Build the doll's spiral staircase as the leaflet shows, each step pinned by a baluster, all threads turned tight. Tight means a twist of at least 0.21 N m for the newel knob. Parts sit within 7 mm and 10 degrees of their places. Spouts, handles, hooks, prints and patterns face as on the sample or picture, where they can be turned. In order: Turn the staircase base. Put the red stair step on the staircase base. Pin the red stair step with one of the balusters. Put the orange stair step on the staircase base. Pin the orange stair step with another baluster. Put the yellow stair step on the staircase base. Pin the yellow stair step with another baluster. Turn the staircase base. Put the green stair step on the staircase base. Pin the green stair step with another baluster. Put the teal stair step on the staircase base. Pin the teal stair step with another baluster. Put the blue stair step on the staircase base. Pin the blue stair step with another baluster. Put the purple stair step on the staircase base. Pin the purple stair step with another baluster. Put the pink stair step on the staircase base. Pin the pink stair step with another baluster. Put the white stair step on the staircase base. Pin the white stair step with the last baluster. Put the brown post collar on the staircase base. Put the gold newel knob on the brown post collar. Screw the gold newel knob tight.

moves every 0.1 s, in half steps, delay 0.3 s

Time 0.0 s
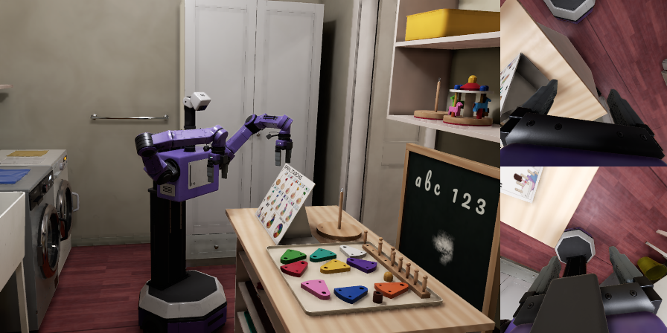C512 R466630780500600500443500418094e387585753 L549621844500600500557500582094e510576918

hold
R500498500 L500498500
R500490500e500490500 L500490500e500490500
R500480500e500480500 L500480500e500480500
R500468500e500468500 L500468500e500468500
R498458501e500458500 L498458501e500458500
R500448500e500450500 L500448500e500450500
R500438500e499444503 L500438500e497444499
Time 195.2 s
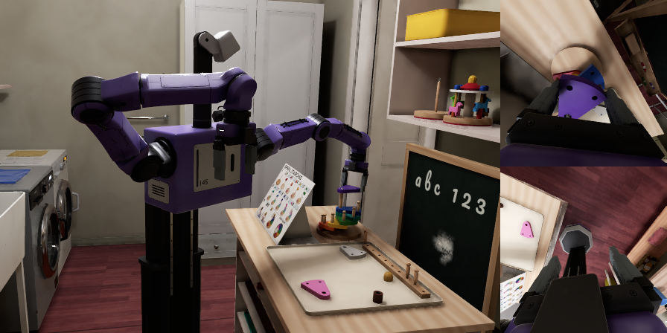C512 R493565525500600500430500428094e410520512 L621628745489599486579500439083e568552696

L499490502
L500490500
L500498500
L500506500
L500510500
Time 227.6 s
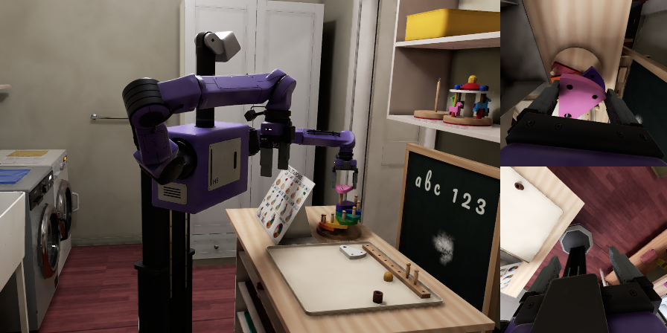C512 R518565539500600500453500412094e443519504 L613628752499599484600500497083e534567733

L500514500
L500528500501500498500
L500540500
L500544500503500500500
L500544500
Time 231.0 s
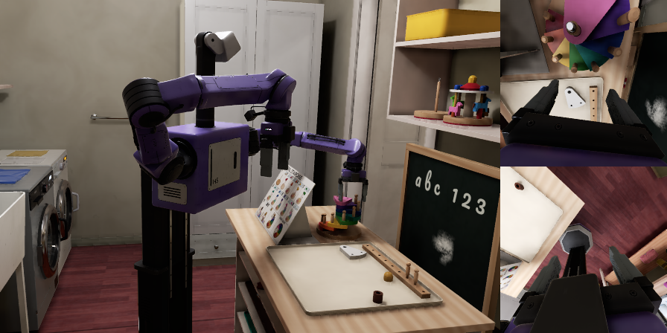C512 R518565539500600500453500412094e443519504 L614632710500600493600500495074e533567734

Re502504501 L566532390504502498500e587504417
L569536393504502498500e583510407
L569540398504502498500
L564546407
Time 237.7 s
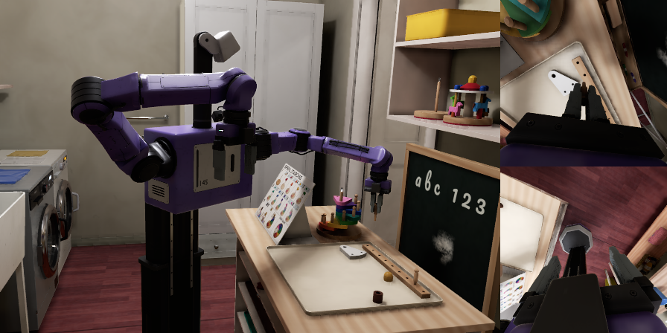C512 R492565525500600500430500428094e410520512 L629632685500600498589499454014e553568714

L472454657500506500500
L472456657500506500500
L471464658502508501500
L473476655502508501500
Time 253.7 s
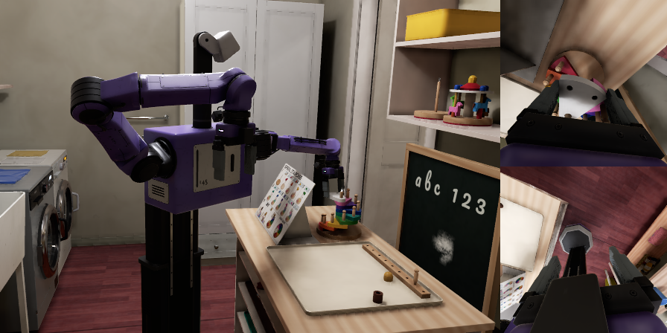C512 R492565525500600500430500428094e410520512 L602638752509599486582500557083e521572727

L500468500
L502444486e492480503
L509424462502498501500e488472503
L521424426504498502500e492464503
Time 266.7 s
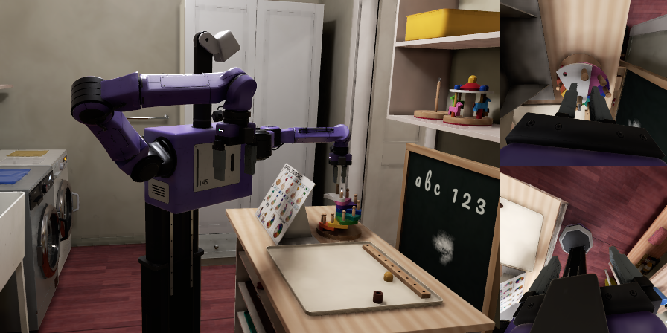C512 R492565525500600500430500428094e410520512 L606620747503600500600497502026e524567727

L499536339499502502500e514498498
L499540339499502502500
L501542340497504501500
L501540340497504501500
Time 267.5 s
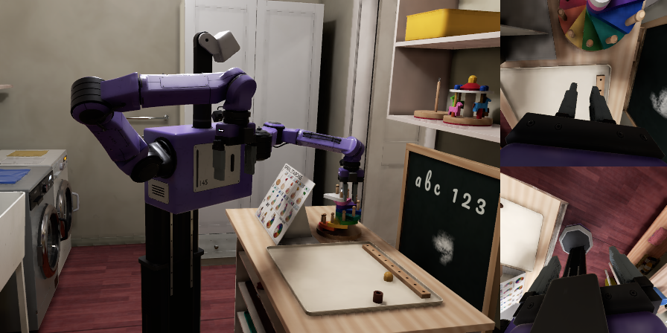C512 R492565525500600500430500428094e410520512 L606628693502600501600498498026e527563726

L499540343498504499500
L499540343498504499500
L499540343
L499540343
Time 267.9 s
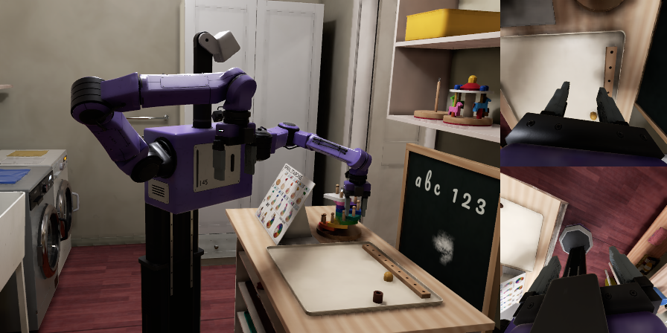C512 R492565525500600500430500428094e410520512 L607635666501600501600499498052e542563721

L501540344498502499500
L501540344
L501540344500504500500
L501540344
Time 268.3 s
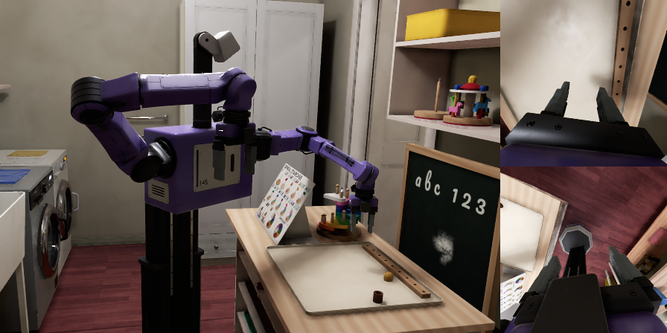C512 R492565525500600500430500428094e410520512 L607642639501600500600499496052e559566709

L501542344500504500500
L501544344
L501546349498502499500e535530362
L501550364498502499500e520536370
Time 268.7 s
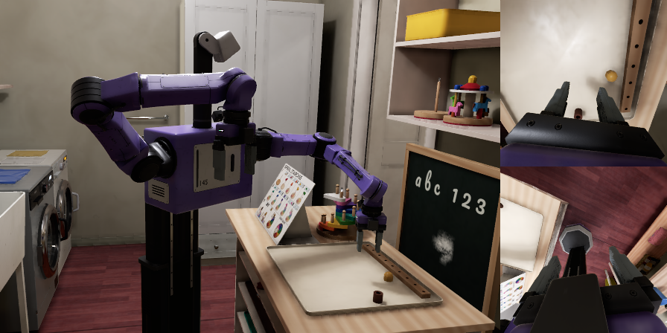C512 R492565525500600500430500428094e410520512 L607649612500600501600500494052e574569689

L502550382e507538384
L501548417498502499500
L502540448
L504526478
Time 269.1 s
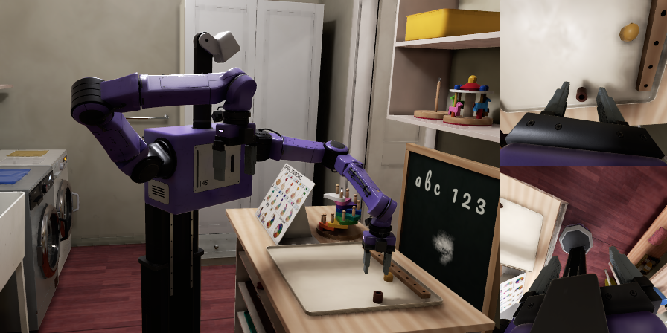C512 R492565525500600500430500428094e410520512 L607657587500600501600500493052e581574665

hold
hold
hold
hold
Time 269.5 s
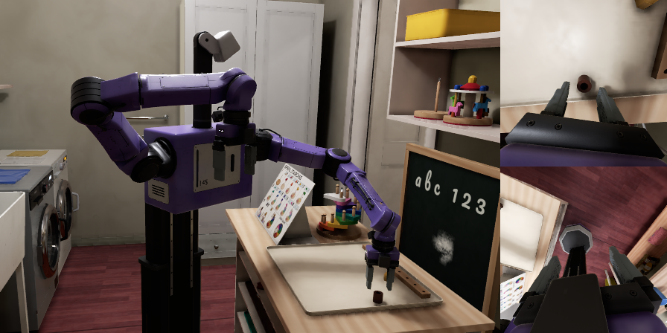C512 R492565525500600500430500428094e410520512 L606664578500600500600500492052e581579652

hold
L501512503
L500526504
L500538504
L499542502
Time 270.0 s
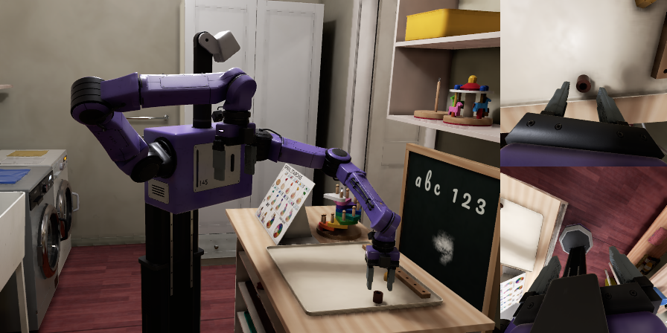C512 R492565525500600500430500428094e410520512 L607664578500600500600500492052e581579652

L502540501
L500534500
L500522500
hold
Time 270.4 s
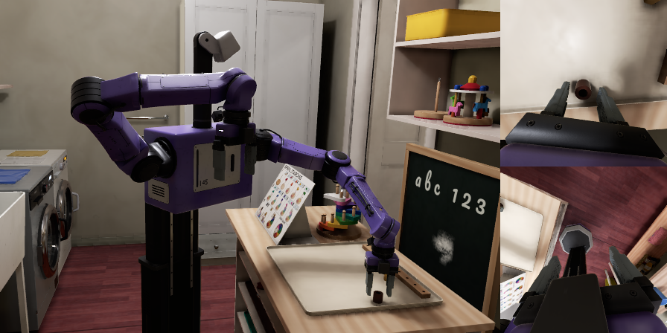C512 R492565525500600500430500428094e410520512 L607670579500600500600500492052e580581651

hold
hold
L500500500500502500460
L500500500500502500460
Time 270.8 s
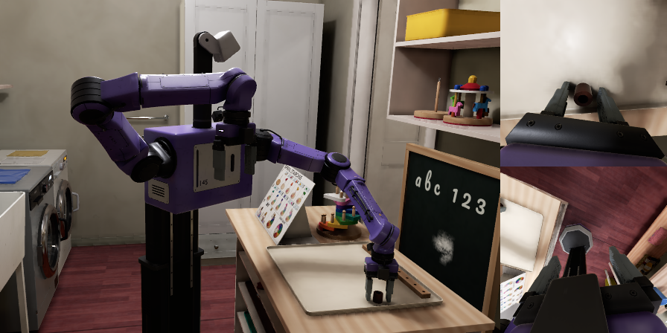C512 R492565525500600500430500428094e410520512 L607674578500600500600500492052e580583649

L500500500500500500465
hold
hold
hold
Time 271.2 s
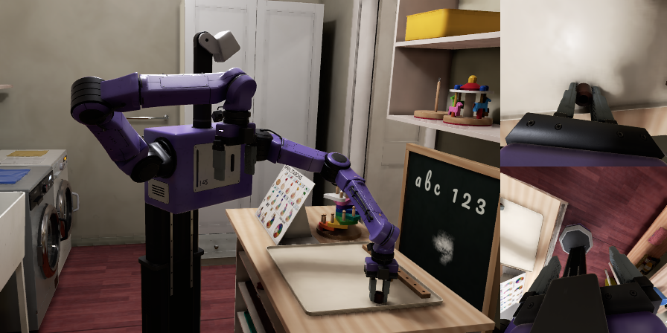C512 R492565525500600500430500428094e410520512 L607674578500600500600500491029e580583649

L500492520
L500484544e503492550
L501472580
L500464606
L500458623
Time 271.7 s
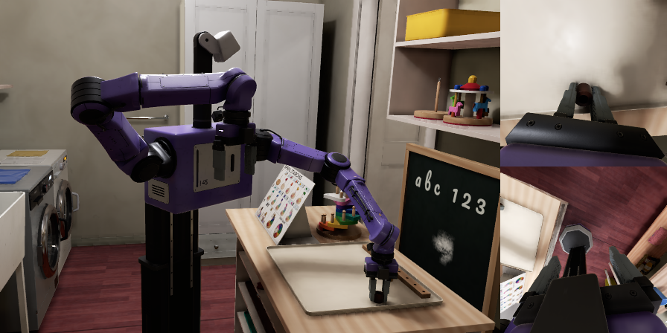C512 R492565525500600500430500428094e410520512 L607674579500600500600500492029e580582650

L499454632
L498454633
L500452634
L500454634
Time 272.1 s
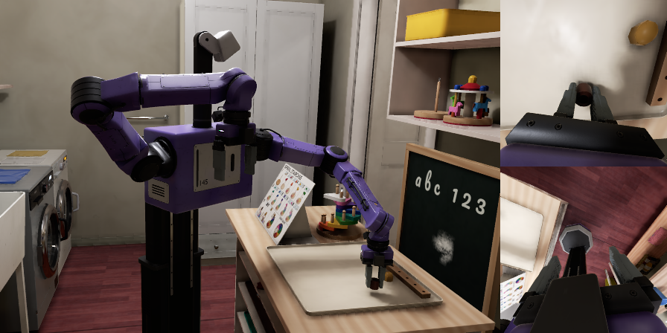C512 R492565525500600500430500428094e410520512 L607668595501600500600499492029e580578667

L499454636
L499454636
L499454636
L499454636
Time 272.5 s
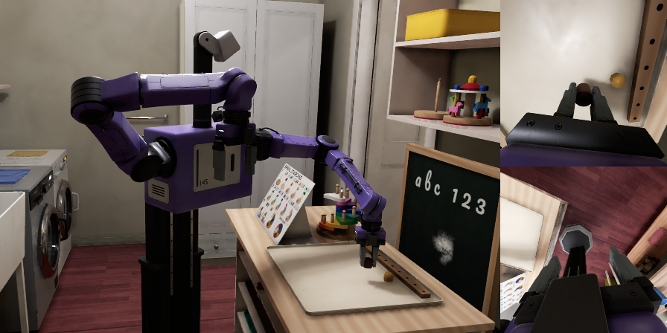C512 R492565525500600500430500428094e410520512 L607660618501600500600499492029e574571688

L500454634
Re500502500 L500454634e416476573
L500454634
L499454636
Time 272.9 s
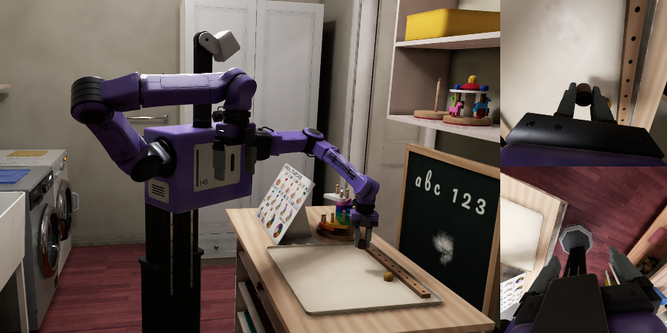C512 R492565525500600500430500428094e410520512 L607652641501600500600499492029e562567706

L500452634
L500452634
L500454634
L500454634
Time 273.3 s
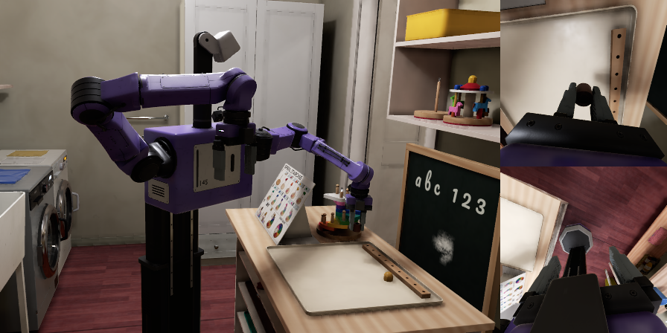C512 R492565525500600500430500428094e410520512 L607644664500600500600500492029e547563718

L501454632
L500454634
L500454634
L498454633
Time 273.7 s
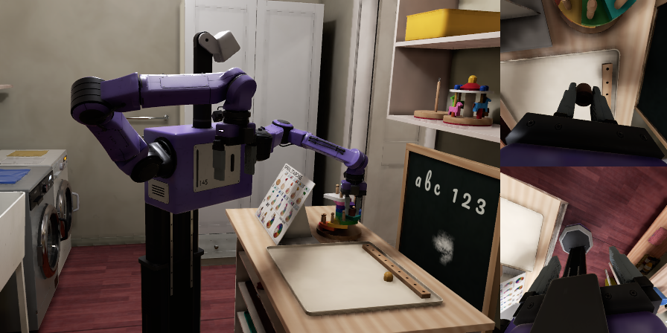C512 R492565525500600500430500428094e410520512 L607636687500600500600499492029e534561724

L499454632
L501456628
L500458619
L500466597
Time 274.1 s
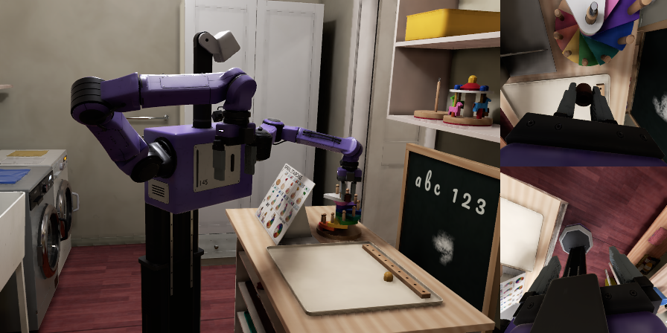C512 R492565525500600500430500428094e410520512 L607628711500600500600500492029e525560726

L499476570
L499486539
hold
hold
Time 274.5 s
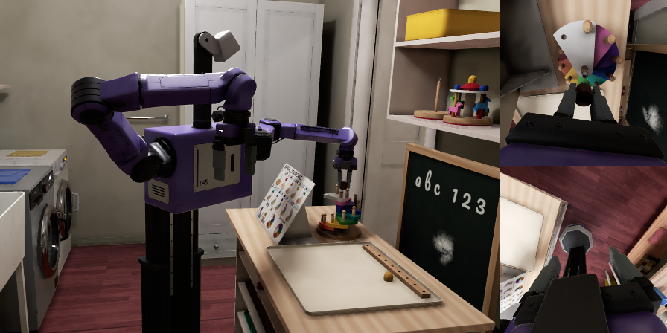C512 R492565525500600500430500428094e410520512 L607621731500600499600500492029e523560727

hold
hold
hold
hold
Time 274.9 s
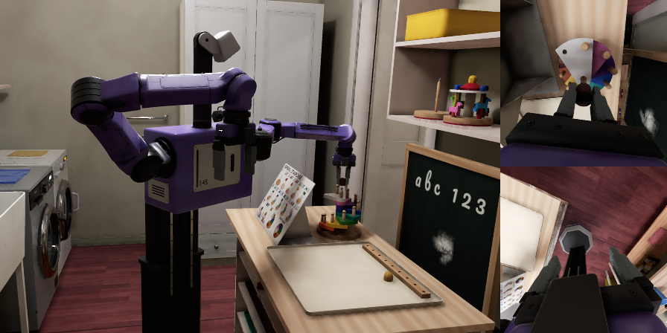C512 R492565525500600500430500428094e410520512 L607619737500600500600500492029e523560727

L499510497
L499522497502500501500
L498534499
L500538500
L500536500
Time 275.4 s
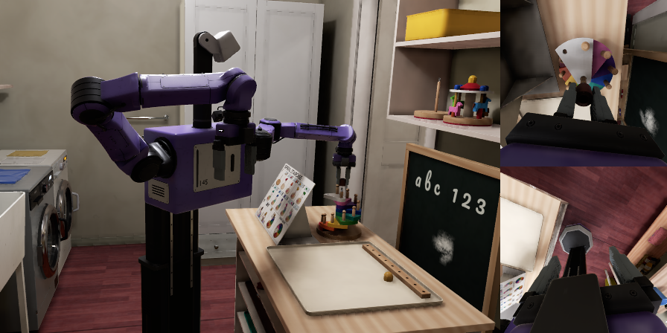C512 R492565525500600500430500428094e410520512 L607620736500600500600500492029e523560727

L500530500
L500528500501500498500
L500528500
L500532500
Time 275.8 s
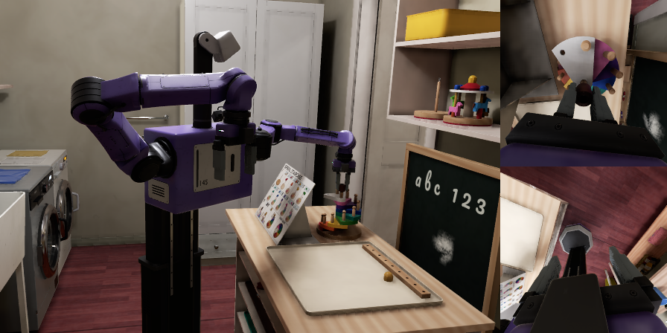C512 R492565525500600500430500428094e410520512 L607626736500600501600500492029e524561727

L500530500e502516501
L500522500
hold
hold
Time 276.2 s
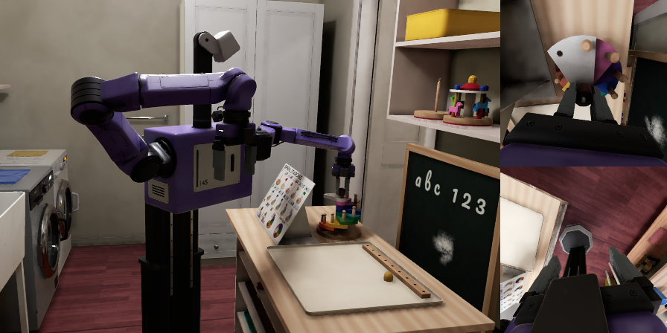C512 R492565525500600500430500428094e410520512 L607631736500600501600500492029e524563727

hold
L500500500500500500516
hold
hold
hold
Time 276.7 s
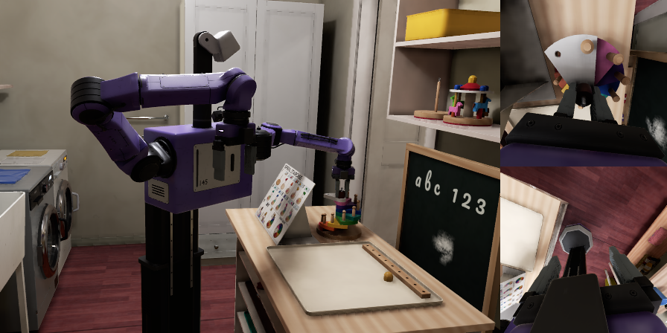C512 R492565525500600500430500428094e410520512 L607633736501600501600500492029e524565727

L498488499
L498468499
L498458475
L495462434
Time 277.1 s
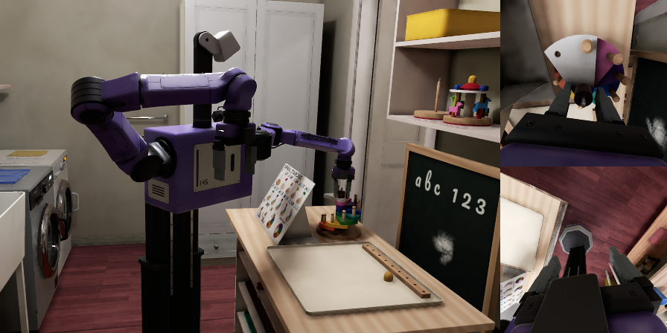C512 R492565525500600500430500428094e410520512 L607633736501600501600500492045e524565727

L491484386
L490508354499502502500
L489530338
L490542335e529500494
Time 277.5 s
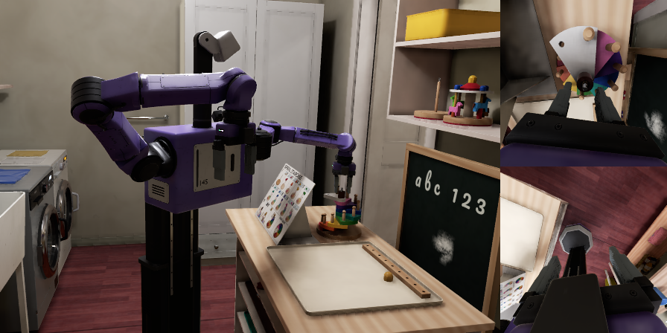C512 R492565525500600500430500428094e410520512 L606627730501600501600499492045e523562727

L493546334
L498548336
L507548336497502501497
L516550336
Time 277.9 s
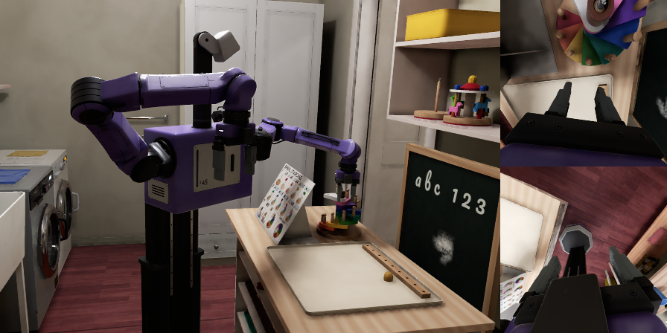C512 R492565525500600500430500428094e410520512 L605632703500600501600500491045e525560726

L526548338
L536548340
L546548343
L553548346
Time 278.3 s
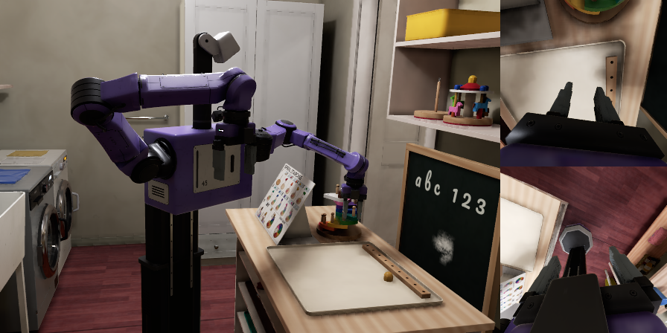C512 R492565525500600500430500428094e410520512 L606640675500600501600500490042e538561722

L559548347498502499500
L563550349
L562554357
L557558372
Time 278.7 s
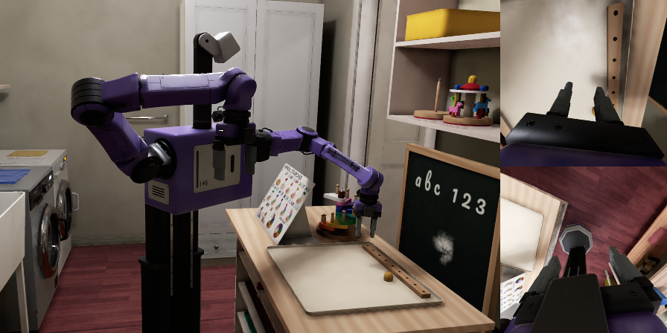C512 R492565525500600500430500428094e410520512 L614649648499600501600501490042e559566709

L546556400
L531550433
L519536464
L509520489
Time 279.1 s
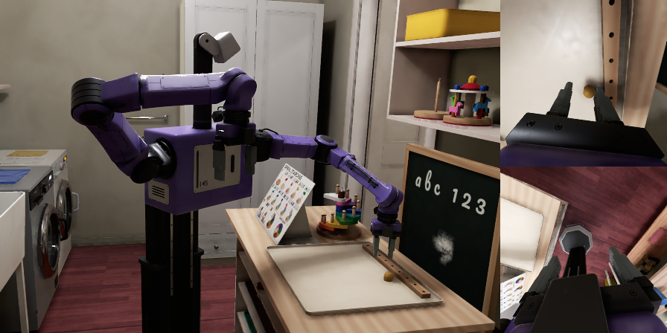C512 R492565525500600500430500428094e410520512 L624659624499600500599501489042e575572687

hold
hold
hold
L500500500
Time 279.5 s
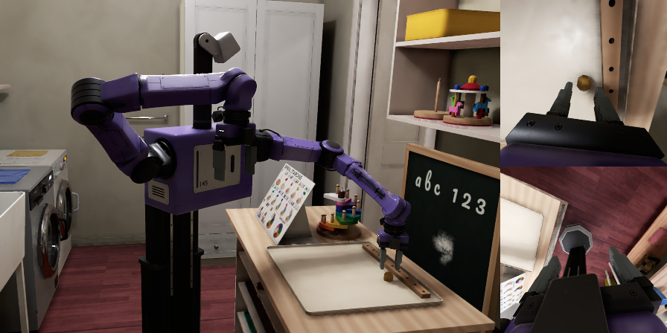C512 R492565525500600500430500428094e410520512 L627664617499600500599501489042e579575676

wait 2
L500512500500502500500
L498526499
L498538499
L498542499
